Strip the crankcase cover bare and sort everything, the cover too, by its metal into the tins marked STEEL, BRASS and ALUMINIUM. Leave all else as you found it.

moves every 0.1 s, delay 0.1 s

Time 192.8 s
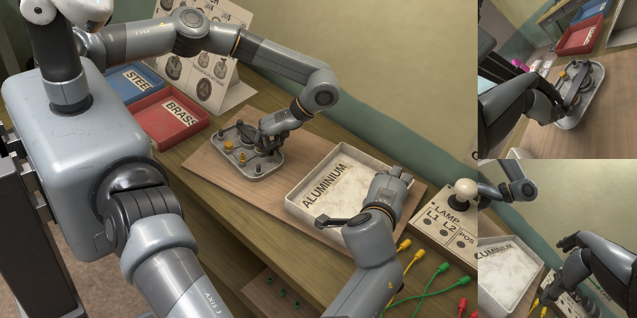C546 R577696406532585543537448577096t517487622i529606623m506607625r482607621e507656294 L525727478500600500598500520008t516465624i525441625m506441624r486457556e472654494

L500495500t503489496i499508497
L500495500t503489497m500504499
L500497500
Lt502489497
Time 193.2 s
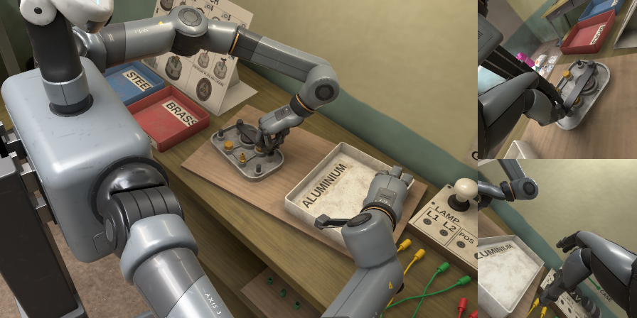C546 R577696406532585543537448577096t517487622i529606623m506607625r482607621e507656294 L525726478500600500598500521008t517466624i525441625m506442624r486457556e471653494

hold
hold
L499493500
L499486500
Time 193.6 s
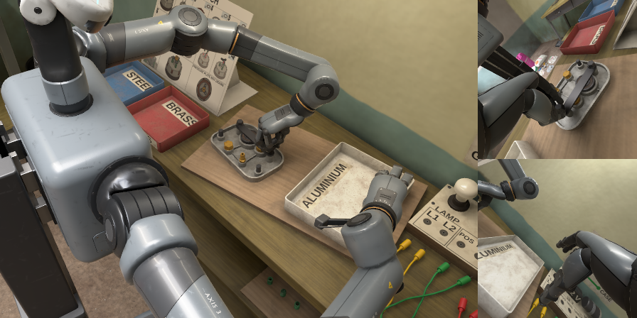C546 R577696406532585543537448577096t517487622i529606623m506607625r482607621e507656294 L525725478500600499598500521009t517466624i525441625m506442625r486457556e471653494

L497480503
L492477506
L479482517
L466490529501500500500e469481531
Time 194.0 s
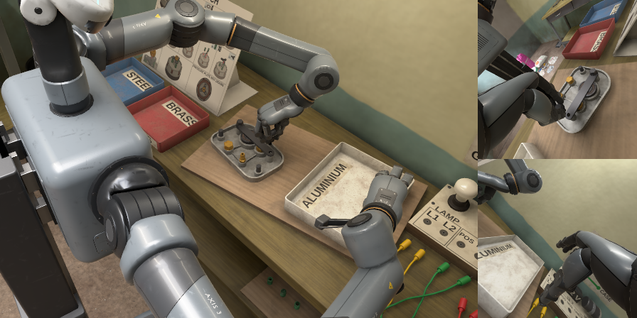C546 R577696405532585543537448577096t517487622i529606623m506607625r482607621e507657294 L524718479500600500598500521008t517466624i525441625m506442625r486457556e469649497

L457497537502501500500t501488496e464479531
L453500539504502500500t501486496i499509497m500504498e461479528
L452501538506504500500t501485495i499510497m500505498e460482524
L453500537508505501500t502484495i499510496e459485520
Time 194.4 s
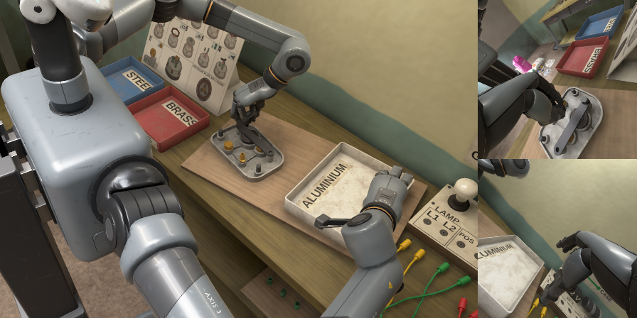C546 R577696406532585543537448577096t517487622i529606623m506607625r482607621e507657294 L504715496501600505598498519008t516466624i525441625m506442625r486457556e449638514

L453500538510505501500m500506497
L453501538511505501500
L453501538511506501500
L452501539511506501500
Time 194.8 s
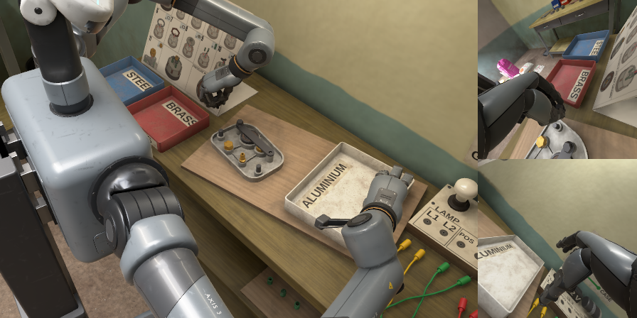C546 R577696406532585543537448577096t517487622i529606623m506607625r482607621e507657294 L484716513502598519599496510008t516466624i525441625m506442624r486457556e431632520

L452501539512506501500
L453501538512506501500
L454501538512506502500
L454501538511506502500
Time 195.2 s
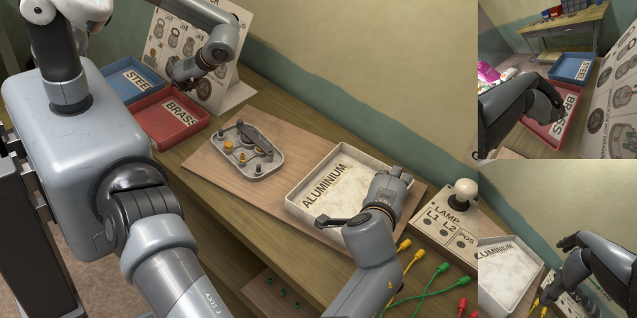C546 R577696406532585543537448577096t517487622i529606623m506607625r482607621e507657294 L463716531504593536600495500008t516466624i525441624m506442624r486457556e412629522

L453501539510505502500e461494494
L453501539510504502500e461497492
L453501539508503502500
L453502539506503502500
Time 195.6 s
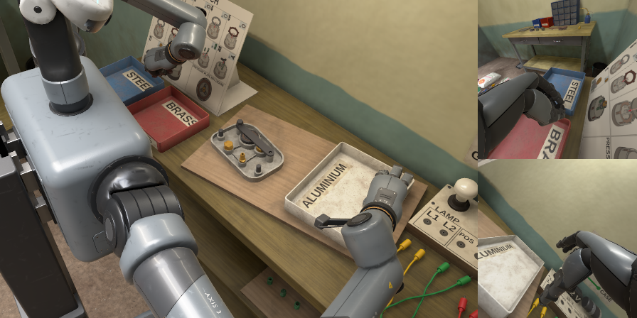C546 R577696406532585543537448577096t517487622i529606623m506607625r482607621e507657294 L442717549505587549600498492008t516466624i525441624m506442624r486457556e394627519

L454505539504502501500
L457510536
L471524525
L486536513
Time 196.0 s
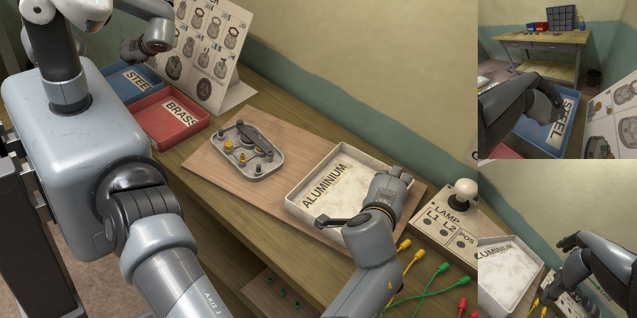C546 R577696406532585543537448577096t517487622i529606623m506607625r482607621e507657294 L425719564506585552599500490008t516466624i525441624m506442624r486457556e383627515

L496534505
L500526501
L501517499
L500511498t503489497i499508498m500503499
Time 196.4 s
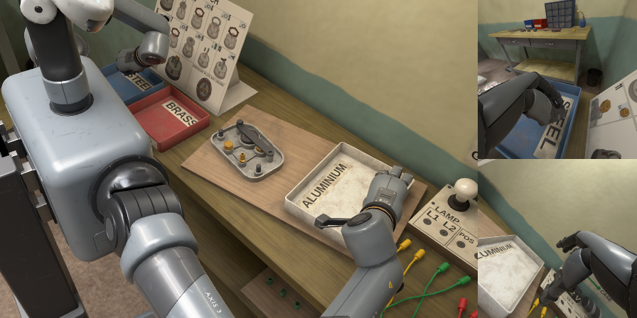C546 R578696406532585542537448577096t517487622i529606623m506607625r482607621e507656294 L421733568505585553599500490008t516466624i525441624m506442624r486457556e389631518

L499505499
Li499508497
hold
hold
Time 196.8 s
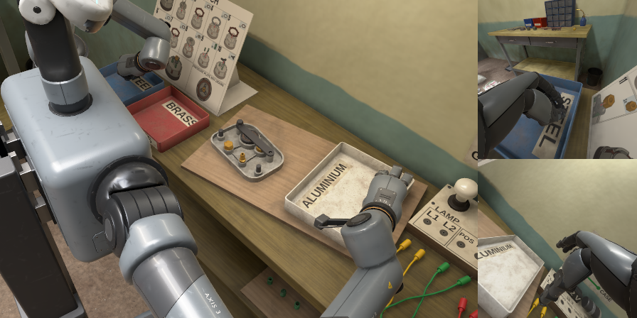C546 R577696406532585543537448577096t517487622i529606623m506607625r482607621e507656294 L421736567505585553600500490008t517466624i525441625m506442625r486457556e391632519

hold
hold
L500499499
Lt501488496i499509497
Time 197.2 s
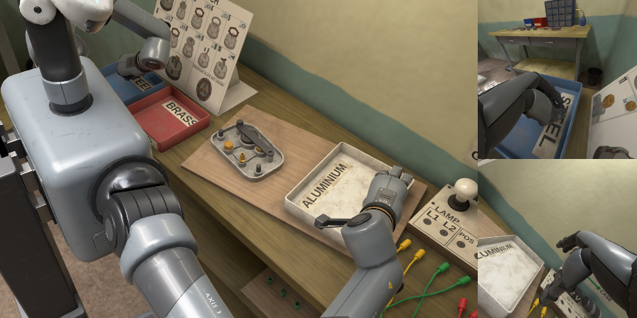C546 R577696406532585543537448577096t517487622i529606623m506607625r482607621e507656294 L421736567505585553600500490008t517466624i525441625m506442625r486457556e391632519

hold
hold
Lt501494498i500505498m500502499
Lt501500500i500501500m500501500
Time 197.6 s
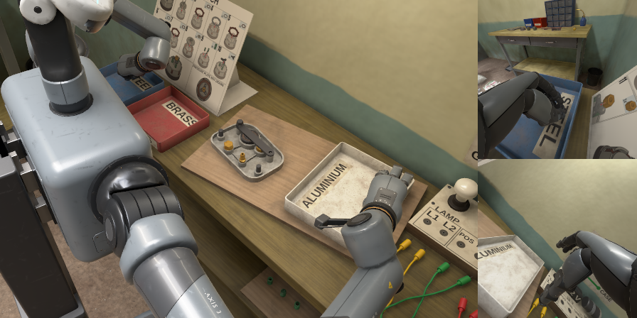C546 R577696406532585543537448577096t517487622i529606623m506607625r482607621e507656294 L421735567505585553600500490009t516466624i525441625m506441625r486457556e391632519

Lt501501500i500499500m500499500
Lt500501500i500498500m500498500
Lt500502500i500498500m500497500
Lt500502500i500497500m500497500
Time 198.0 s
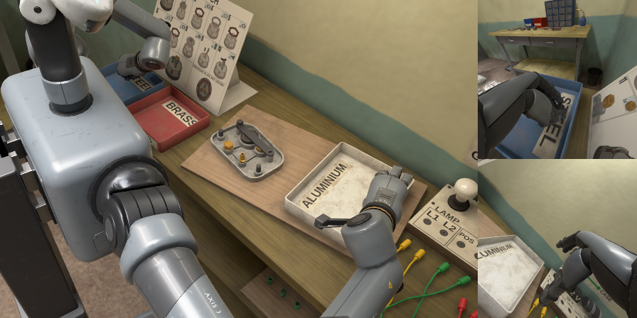C546 R577696406532585543537448577096t517487622i529606623m506607625r482607621e507656294 L421735567505585553600500490013t517469624i525438625m506440625r486457556e391632519

Lt500506500i501493500m500492500r500502504
Li501494500r500501505
Li500497500m500496500r500501505
Lt500501500r500501505
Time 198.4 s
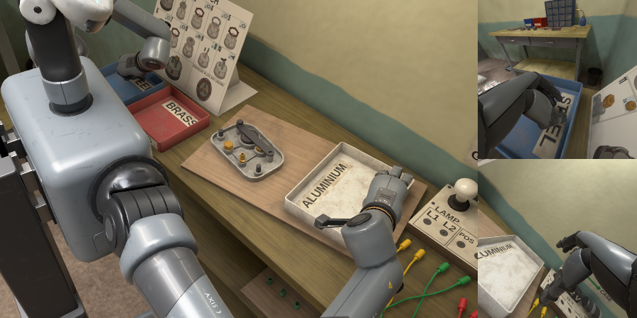C546 R577696406532585543537448577096t517487622i529606623m506607625r482607621e507656294 L421735567505585553599500490025t517474624i525432625m506433625r487458560e391632519

L500496500r500501505
L500490500r500501504
L500482500
L500476500
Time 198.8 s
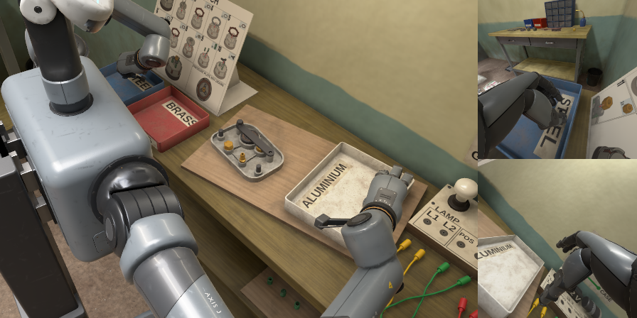C546 R577696406532585542537448577096t517487622i529606623m506607625r482607621e507656294 L421733567505585553599500490025t517474624i525433625m506432625r487459566e390632518

L504469497t500501500i500499500m500499500r500500501
L510462492
L522467483
L538483473e520497508
